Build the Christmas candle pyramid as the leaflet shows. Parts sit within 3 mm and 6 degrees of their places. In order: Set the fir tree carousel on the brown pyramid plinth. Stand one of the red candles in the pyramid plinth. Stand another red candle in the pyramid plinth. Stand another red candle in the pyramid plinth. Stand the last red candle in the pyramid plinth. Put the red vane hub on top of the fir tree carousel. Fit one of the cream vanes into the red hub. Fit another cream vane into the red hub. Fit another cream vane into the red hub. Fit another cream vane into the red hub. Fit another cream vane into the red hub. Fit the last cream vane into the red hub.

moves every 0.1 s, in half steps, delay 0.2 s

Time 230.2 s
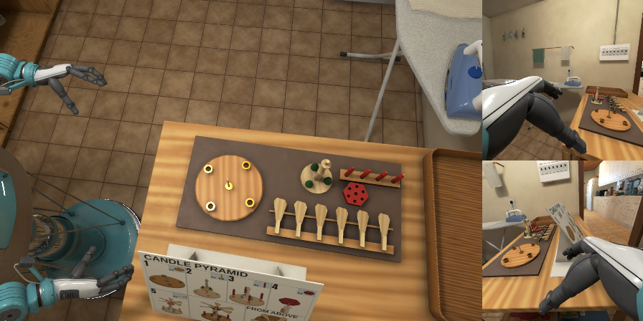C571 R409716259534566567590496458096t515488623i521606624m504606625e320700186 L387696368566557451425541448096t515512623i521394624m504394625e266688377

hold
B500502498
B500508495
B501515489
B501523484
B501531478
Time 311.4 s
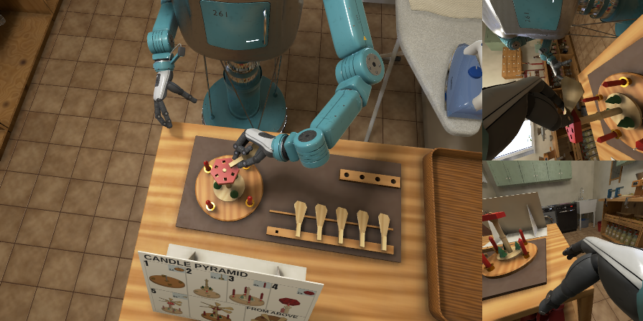C571 R445733374556566450436496423096t515488623i521606624m504606625e435720489 L493702322438571465552503415004t515468625i516443626m506455564e571679374

Lt500506500i499493500m500501501
Lt500508500i499490500m500502504
Lt501505500i500493500m500501503
Lt501501500m500500507
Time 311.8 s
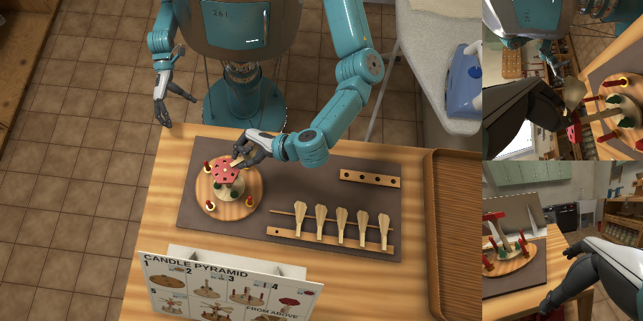C571 R445733374556566450436496423096t515488623i521606624m504606625e435720489 L493702322439571465552503415010t514472625i515439626m507456564e571679374

Lt501498500m500500506
L500496500
L504476501m500500503
L509452504m500500502
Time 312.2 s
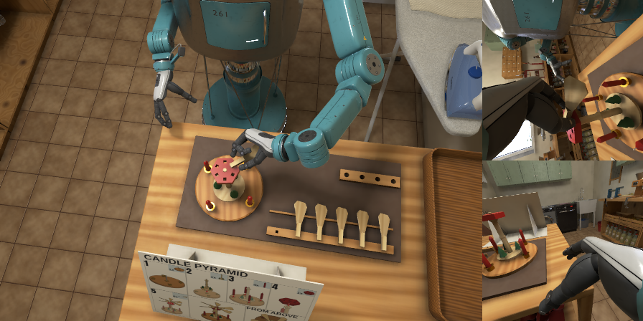C571 R445733374556566450436496423096t515488623i521606624m504606625e435720489 L493702322439571465552503415015t515475625i516433626m507457570e571679374

L515434501500496500500
L522430496498492500500m500500501e524466497
L539460482498482498500e536478507
L554500466496472499500t500501499i500499499e544500517
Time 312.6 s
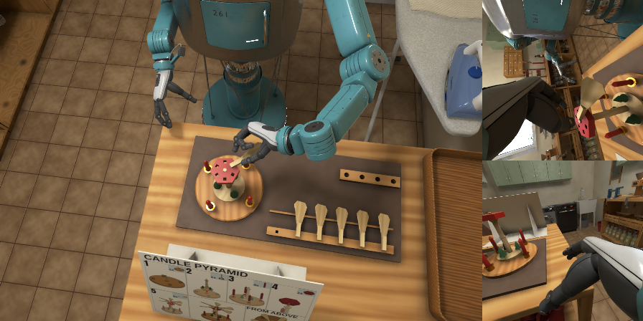C571 R445733374556566450436496423096t515488623i521606624m504606625e435720489 L495693323439570464553503415014t515473625i516433626m507457573e573675373

L562540453496464501500e546520525
L562570446496462501500t500501500
L564582444494460499500
L564582444494460499500
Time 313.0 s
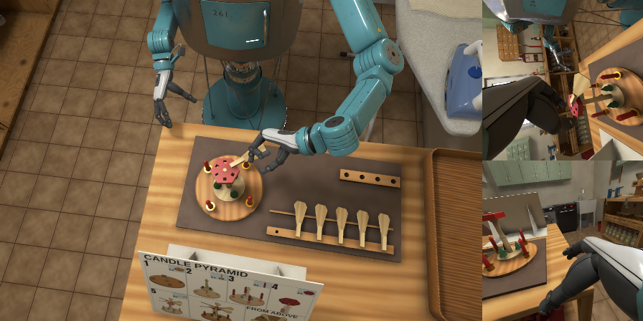C571 R445733374556566450436496423096t515488623i521606624m504606625e435720489 L507693314449570449571500430014t515474624i516433625m507457574e582674376

L562582446494460499500
L562582446494460499500
L562582444494460499500
L560582445496460499500
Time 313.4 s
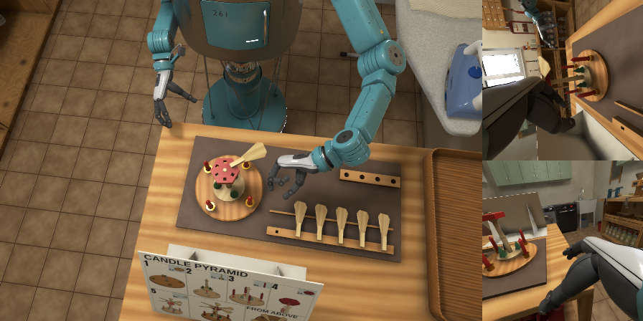C571 R445733374556566450436496423096t515488623i521606624m504606625e435720489 L521711301467567434589498454015t515474625i516432625m507457574e587682382

L551578451496466499500e491520506
L540572457496472499500
L523558471498484498500
L507544484500494498500
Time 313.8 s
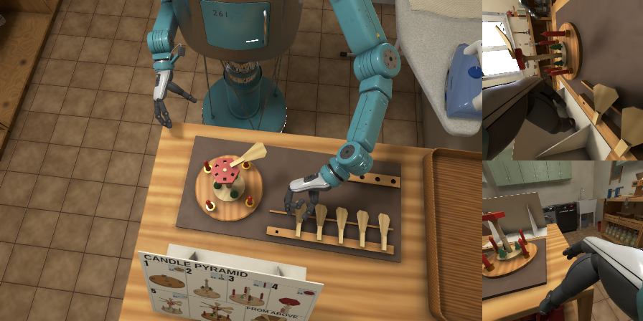C571 R445733374556566450436496423096t515488623i521606624m504606625e435720489 L533726291484565426597496476015t515474625i516432625m507457574e587688385

L500522492
hold
hold
hold
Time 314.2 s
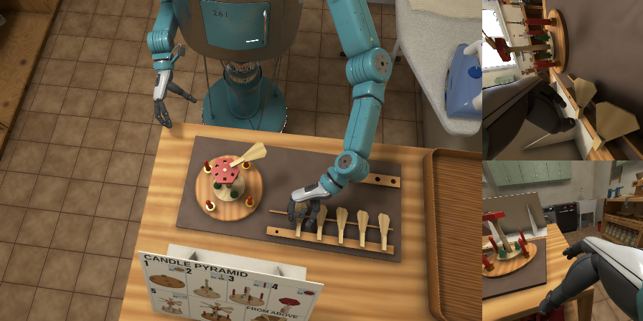C571 R445733374556566450436496423096t515488623i521606624m504606625e435720489 L537736286491565424599495484015t515474625i516432625m507457574e582691384

hold
L499516494498500500500t500497499
L498532490498498500500t500493499i500504500m500500499
L496536491t500498500i500503501m500500501
L498530490t500497500i500502500m499500500
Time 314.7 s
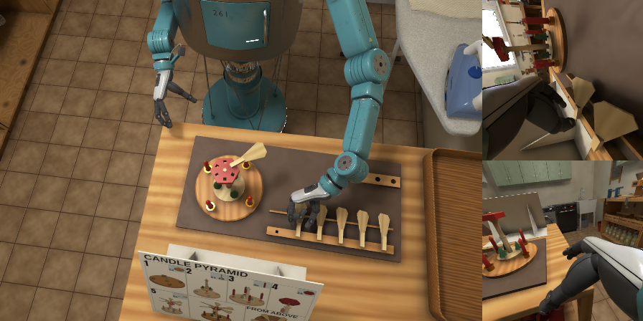C571 R445733374556566450436496423096t515488623i521606624m504606625e435720489 L536738285491564424599495484014t515473624i516432625m507457574e581691384

L499522494t500500501
L500510498t500496500i500506500
Lt500496500i500504500
Lt500495500i500504500m500500501
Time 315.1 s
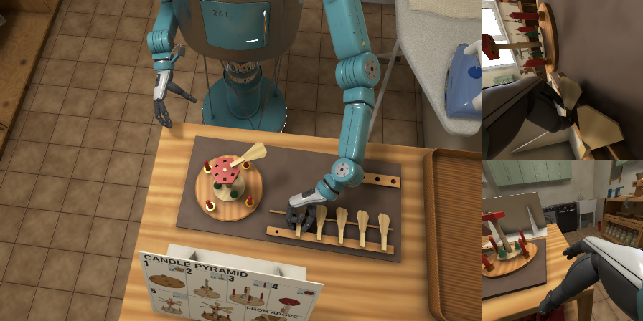C571 R445733374556566450436496423096t515488623i521606624m504606625e435720489 L536744284491564424599495484009t515470625i516435625m506457574e575693382

L502502498t500495500i501506500
L500502498t500501500i500505500
Lt500501500i500505500
Li501507500
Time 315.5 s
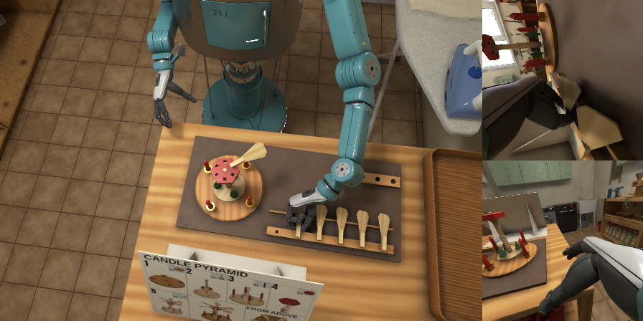C571 R445733374556566450436496423096t515488623i521606624m504606625e435720489 L536744284491564424599495484003t515466625i516439626m506457574e575693382

hold
Lt500495499i500504499m500500499
Lt501489497i501507496m500500498
Lt502484495i502511494m500500497
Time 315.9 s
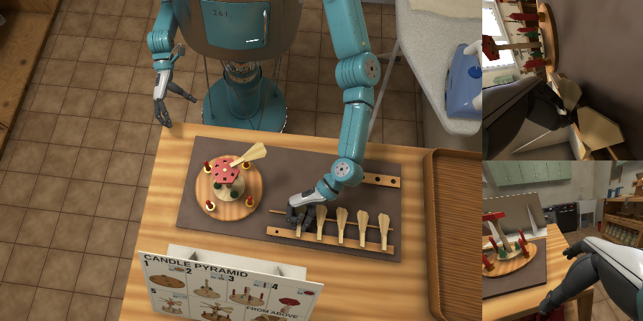C571 R445733375556566450436496423096t515488623i521606624m504606625e435720489 L536744284491564424599495484003t515468625i516444627m506457575e575693382

L504498497i502512494m500500497
L502482498t501485495i502515494m500500497
L500464498t501486496m500500497
L496452501t501488497i502513496m500500497
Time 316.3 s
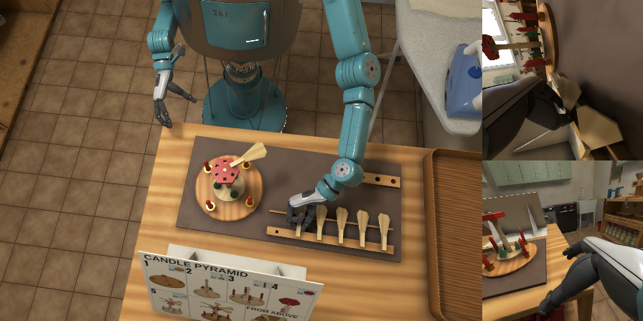C571 R445733374556566450436496423096t515488623i521606624m504606625e435720489 L536744284491564424599495484000t515465624i516444626m506457572e575693382

L493448506t501492498i501509497m500500497
L482442514500498500500t501493499i501508498m500500497
L470434525500494502500t501493498m500500497e545476509
L456424536500494502500
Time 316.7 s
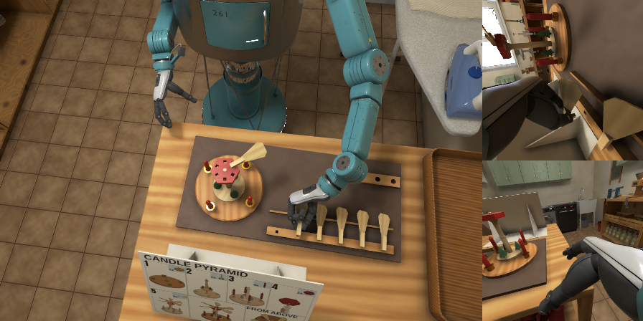C571 R445733374556566450436496423096t515488623i521606624m504606625e435720489 L535734284491564424599495485001t515466625i516444626m506456569e580690383

L448414543502492502500m500499498
L444412544503492504500
L442410545503492504500
L442412547501490504500
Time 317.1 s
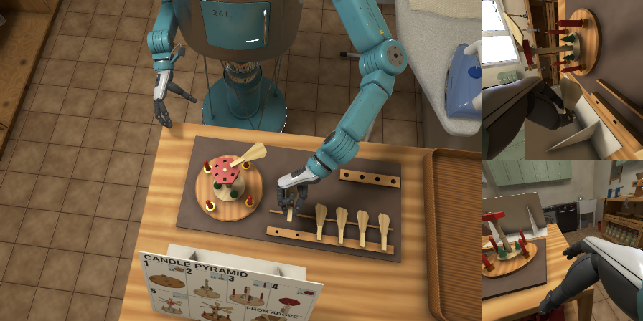C571 R445733374556566450436496423096t515488623i521606624m504606625e435720489 L525716292496564423599496491002t515466625i516444626m506456565e589684384

L440416547501490504500
L433428553503490504500
L424442559502490502500
L417460564500490502500
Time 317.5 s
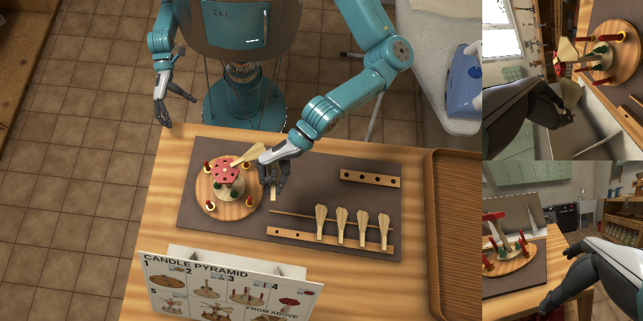C571 R445733374556566450436496423096t515488623i521606624m504606625e435720489 L513697303499564423600498497002t515466625i516444626m506455565e590679382

L414478569503492504500
L412492569503492504500
L416500566500492502500
L435512552500494502500
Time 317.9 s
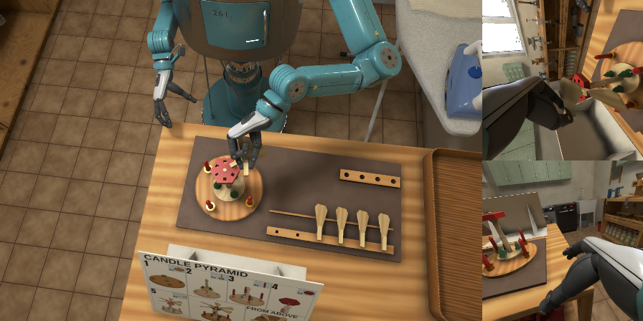C571 R445733374556566450436496423096t515488623i521606624m504606625e435720489 L495690317504565424600500504002t515466625i516444626m506455565e582679378

L456522536500496502500
L477530519
L491530508
L498520500502500500500
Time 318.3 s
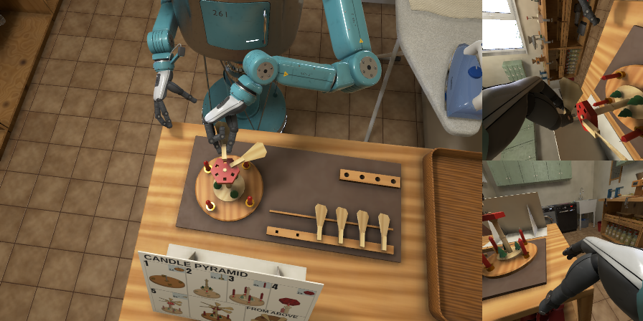C571 R445733374556566450436496423096t515488623i521606624m504606625e435720489 L483693327506565425600501509002t515466625i516444626m506455565e571683375

hold
L500500500500500500500
hold
hold
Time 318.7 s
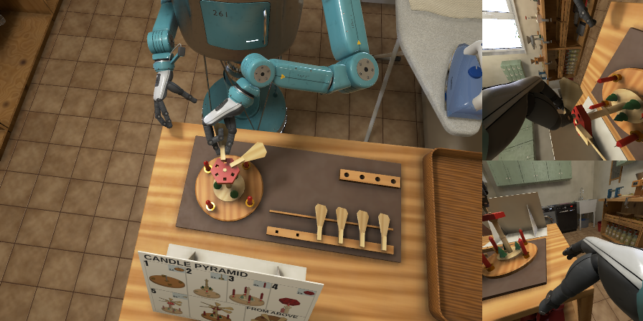C571 R445733374556566450436496423096t515488623i521606624m504606625e435720489 L482696327506566425600501509002t515466625i516444626m506455565e570685376

hold
hold
Lt502492498
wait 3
L504504497506506501500
